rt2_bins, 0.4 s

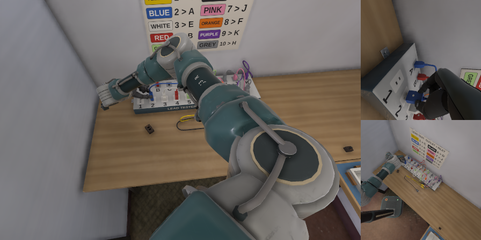R 583 -323 86, -41 -58 -70, 80 -60 4, 2, tips 12 36 124, 15 61 126, 6 45 63, -10 43 56, -22 42 51. Base. Head -45 57. Camera 103 -52 696, 38 -38 -84, -71 -71 0

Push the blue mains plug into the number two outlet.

0 124 128 118 128 128 128 255 128 129 128 128 128 129 128 128 128 128 128 128 128 128 128 128 128 128 128 128
